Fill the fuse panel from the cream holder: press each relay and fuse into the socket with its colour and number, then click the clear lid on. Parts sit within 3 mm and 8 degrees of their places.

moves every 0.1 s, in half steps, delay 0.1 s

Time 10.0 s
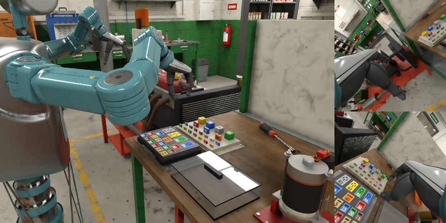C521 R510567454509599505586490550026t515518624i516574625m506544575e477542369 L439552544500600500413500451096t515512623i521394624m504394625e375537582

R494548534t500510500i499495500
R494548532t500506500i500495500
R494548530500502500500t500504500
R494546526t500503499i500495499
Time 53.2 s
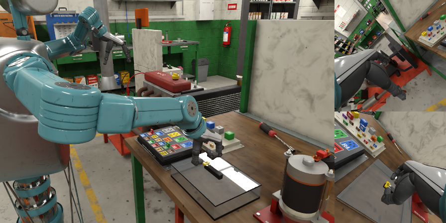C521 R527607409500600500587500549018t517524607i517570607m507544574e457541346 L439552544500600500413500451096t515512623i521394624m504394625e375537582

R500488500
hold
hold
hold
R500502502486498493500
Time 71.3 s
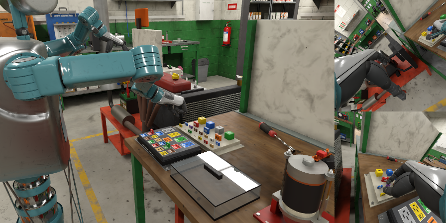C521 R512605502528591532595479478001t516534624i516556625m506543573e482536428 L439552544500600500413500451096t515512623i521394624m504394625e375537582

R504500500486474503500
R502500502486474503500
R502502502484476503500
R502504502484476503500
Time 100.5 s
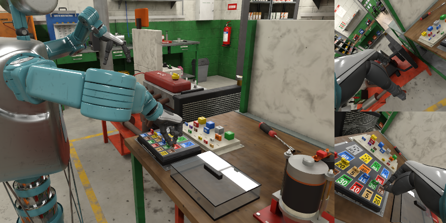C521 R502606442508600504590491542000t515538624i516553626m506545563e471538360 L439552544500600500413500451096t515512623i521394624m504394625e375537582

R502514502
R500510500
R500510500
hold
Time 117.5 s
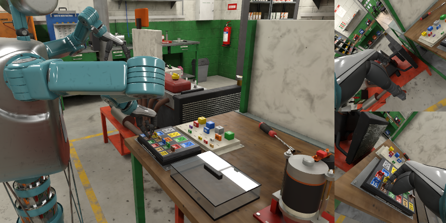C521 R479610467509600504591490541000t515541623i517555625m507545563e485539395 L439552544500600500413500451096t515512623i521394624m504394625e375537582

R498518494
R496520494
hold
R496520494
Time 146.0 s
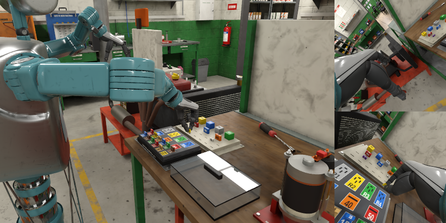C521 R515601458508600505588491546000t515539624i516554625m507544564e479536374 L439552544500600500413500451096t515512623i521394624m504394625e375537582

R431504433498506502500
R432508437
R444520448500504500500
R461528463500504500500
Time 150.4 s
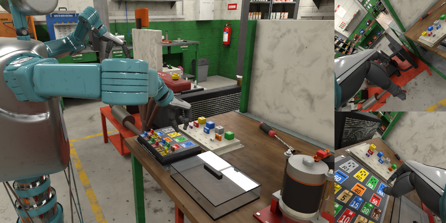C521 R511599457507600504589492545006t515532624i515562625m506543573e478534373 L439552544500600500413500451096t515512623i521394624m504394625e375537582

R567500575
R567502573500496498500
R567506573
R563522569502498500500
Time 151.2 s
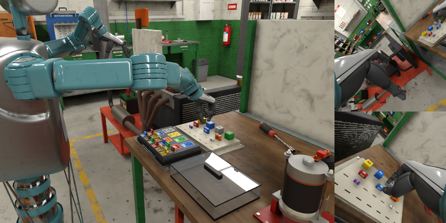C521 R537606486507600504587492549006t515532624i515562625m506543574e486539407 L439552544500600500413500451096t515512623i521394624m504394625e375537582

R502536500
R500518500
hold
hold
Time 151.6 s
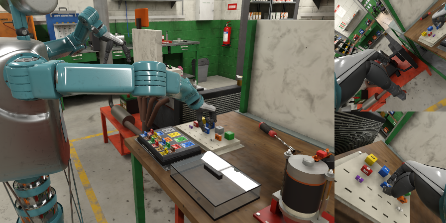C521 R538614487507600504587492549006t515532624i515562625m506543574e486543409 L439552544500600500413500451096t515512623i521394624m504394625e375537582

hold
Rt500505500i501495500
hold
Ri501495500
Rt499504500i500495500
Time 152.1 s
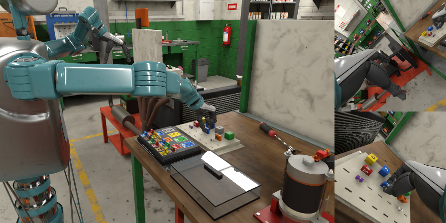C521 R538614487508600504587491549001t515535624i516559626m506543574e486544409 L439552544500600500413500451096t515512623i521394624m504394625e375537582

Rt500502499i500498499
Rt501508497i501492497m500500498
Rt502513495i502487495m500500497
Rt502515494i503486494m500500497
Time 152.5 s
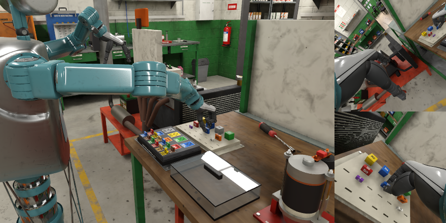C521 R538614487508600504587491549000t515536624i516557626m506543574e486544409 L439552544500600500413500451096t515512623i521394624m504394625e375537582

Ri503486494m500500497
Rt501514495m500500497
R500496500m500500497
R500490500m500500497
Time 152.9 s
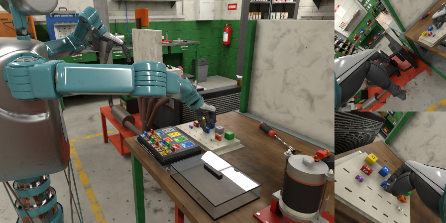C521 R538614487508600504587491549000t516538623i517556625m506543570e486544409 L439552544500600500413500451096t515512623i521394624m504394625e375537582

R500482500
R500476500i501486495m500500497
R492464499
R476452496500502500500t502514496m500500497
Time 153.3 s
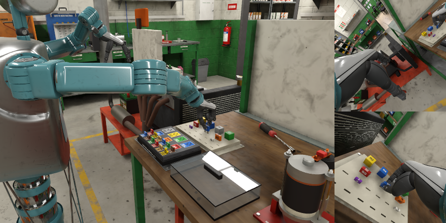C521 R538611487508600504587491549000t515538623i517556625m506544566e486542408 L439552544500600500413500451096t515512623i521394624m504394625e375537582

R451452490500504500500e500462474
R419468484500504500500
R399486481500504502500t503514495m500501499
R391496480500504502500
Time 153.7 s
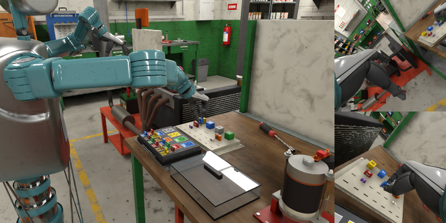C521 R528602485508600504588491547000t515537624i516556625m506544564e486535402 L439552544500600500413500451096t515512623i521394624m504394625e375537582

R391500482500504500500
R389502482498504500500
R395506482498504502500
R407510483500504502500
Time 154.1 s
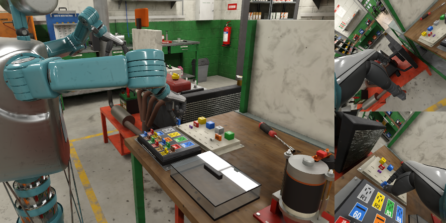C521 R505601481509600504589490545000t515538624i516556625m506545563e485534397 L439552544500600500413500451096t515512623i521394624m504394625e375537582

R433516487
R468524494
R492526499e501508510
R500522500
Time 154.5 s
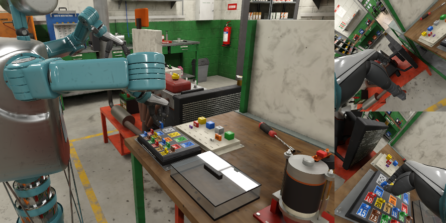C521 R490604478508600504590491543000t516538624i516556625m506545563e485536398 L439552544500600500413500451096t515512623i521394624m504394625e375537582

R500514502
R500512500
R500508500
hold
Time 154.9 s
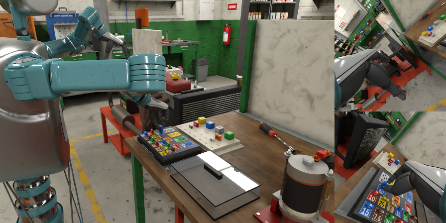C521 R490607478508600504590491543000t515538624i516556625m506545563e486538399 L439552544500600500413500451096t515512623i521394624m504394625e375537582

hold
Rt503522490i504478489
R502506498t504531484i506470483
R502512498t505531484
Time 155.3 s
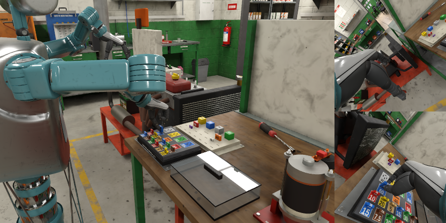C521 R490608478508600504590491543000t515538624i517556625m506545563e486538399 L439552544500600500413500451096t515512623i521394624m504394625e375537582

R500518498i506469483
R498522496
R498524496
R496528494
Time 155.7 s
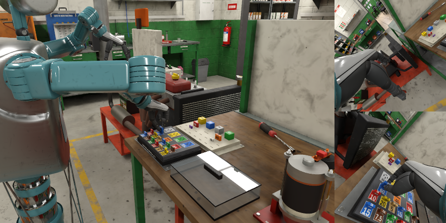C521 R490609478509600505590490543000t515539623i516556625m506545563e486539399 L439552544500600500413500451096t515512623i521394624m504394625e375537582

R497532492
hold
R499524492
hold
hold
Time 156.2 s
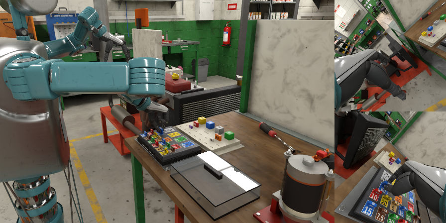C521 R490610478509599505590489543000t515540623i516556625m506545563e486540399 L438552544500600500413500451096t515512623i521394624m504394625e375537582

R498512496t502516494i503483493
R500500500t500499500i500499500
R500500500i500501500
Rt500499500i500501500
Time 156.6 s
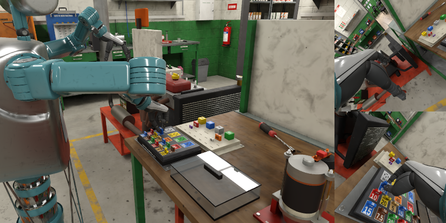C521 R490610478508600504590491543000t515538623i516557625m506545563e486539399 L439553544500600500413500451096t515512623i521394624m504394625e375537582

Rt500499500i500501500
R500500500t500498500i500502500
R500496500t500497499i499502499
R500488500t500498500i499502499
R504466498500498500500
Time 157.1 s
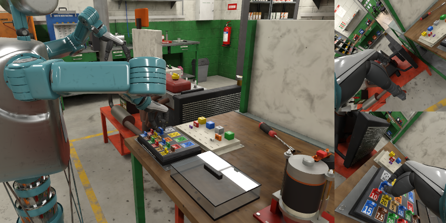C521 R490610478508600504590491543002t515536623i516560626m506545563e486539399 L439552544500600500413500451096t515512623i521394624m504394625e375537582

R514444499t500498500i500501500m500500502
R542436495500498500500t501498501m500500504
R573442491500496500500m500499504
R595464487t500498501m500499507
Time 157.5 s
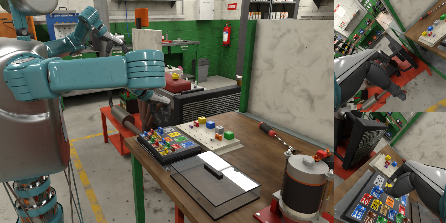C521 R494600477508600504589491544005t515533623i515562625m506544565e485533395 L439552544500600500413500451096t515512623i521394624m504394625e375537582

R607486486500496500500m500500505e494490475
R611498486m500501504
R611500486500498498500m500500502
R609502484500498500500m500500502
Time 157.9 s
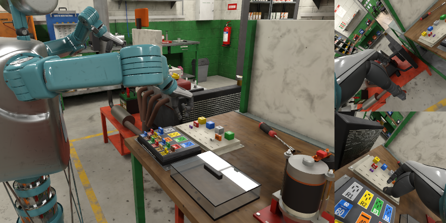C521 R516595474507600504588492547006t515532624i516562625m506544571e484531390 L439552544500600500413500451096t515512623i521394624m504394625e375537582

R607506486500496500500m500500502
R601526487m500500502
R587550488500498498500
R559570492
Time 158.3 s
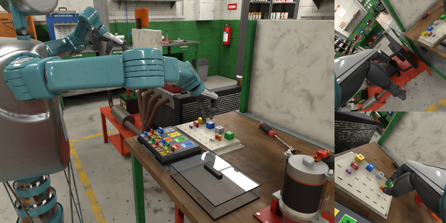C521 R537596472507600504587492548006t515532624i516562625m507544573e484534393 L439552544500600500413500451096t515512623i521394624m504394625e375537582

R530576496
R510564499
R500542500
R498520502
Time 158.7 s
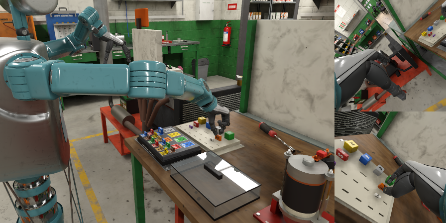C521 R548610470507600504587492549006t515532624i516562625m507544574e485542398 L439552544500600500413500451096t515512623i521394624m504394625e375537582

hold
hold
R500500500
Rt500502500i500499500
Rt500505500i500497500
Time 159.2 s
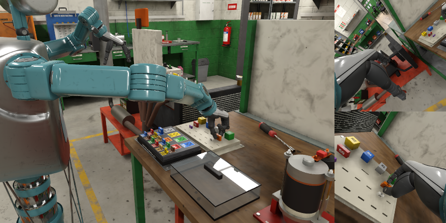C521 R548614470507600504587491549006t515532624i516562625m507544574e486543399 L439552544500600500413500451096t515512623i521394624m504394625e375537582

hold
Rt500504500i500496500
Rt500504500i500496500
Rt500504500
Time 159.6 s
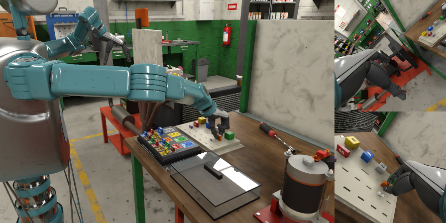C521 R548614470507600504587492549000t515536624i516559625m507544574e485543399 L439552544500600500413500451096t515512623i521394624m504394625e375537582

Rt500503499
Rt501508497i501492497m500500498
Rt502514494i503486494m500500497
Rt502514494i503486494m500500497
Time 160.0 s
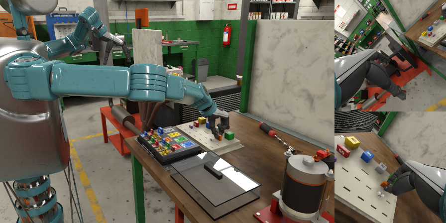C521 R548614470507600504587491549000t515538624i516558626m507544574e486543399 L439552544500600500413500451096t515512623i521394624m504394625e375537582

Rt501515495i502486495m500500497
Rm500500497
Rm500500497
R500494500m500500497
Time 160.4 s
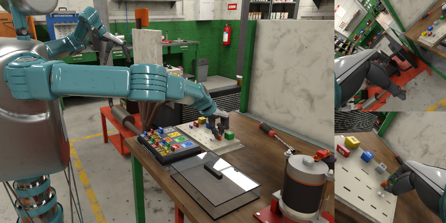C521 R548614470507600504587492549000t515538624i516557625m507544570e486543399 L439552544500600500413500451096t515512623i521394624m504394625e375537582

R500486500
R500478500m500500497
R498472500
R484458497m500500497
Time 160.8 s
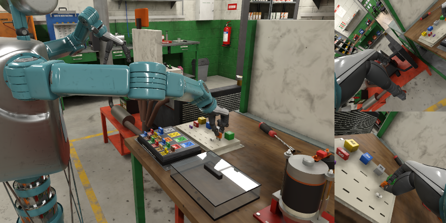C521 R548610470507600504587491549000t515538624i516557625m507544566e485542398 L439552544500600500413500451096t515512623i521394624m504394625e375537582

R464448495500502500500e496464472
R432460491500504500500e491466457
R405480487500504500500t503514494m500501498
R391492486500504500500
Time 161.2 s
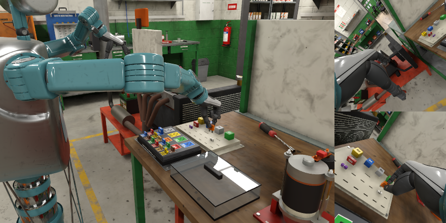C521 R537602469508600504588491547000t515539624i516557625m507544564e484536392 L439552544500600500413500451096t515512623i521394624m504394625e375537582

R389500486500504502500
R389502486500504502500
R391502486500504502500
R399506487500504502500e497500492
